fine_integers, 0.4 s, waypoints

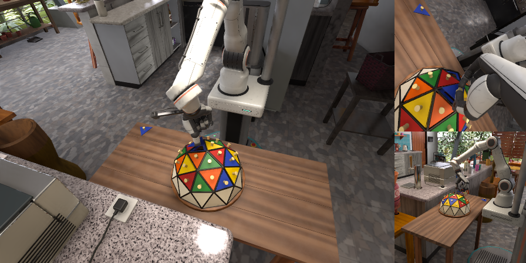R 503 -34 196, 14 27 -95, -90 -36 -24, 1, tips 24 50 154, 26 80 157, 9 63 91, -15 60 81, -31 59 74. Base. Camera 1008 186 789, -65 -29 -70, -36 93 -4
50344,-3359,19552,-23630,15607,472,66,2431,4978,15427,2576,8020,15682,938,6328,9137,-1455,6001,8124,-3091,5863,7440,0,0,0

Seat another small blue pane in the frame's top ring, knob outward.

50386,-3327,19203,-23551,15672,669,0,2506,5345,15277,2692,7684,15454,932,6330,9128,-1437,5976,8107,-3008,5814,7491,-6,0,2
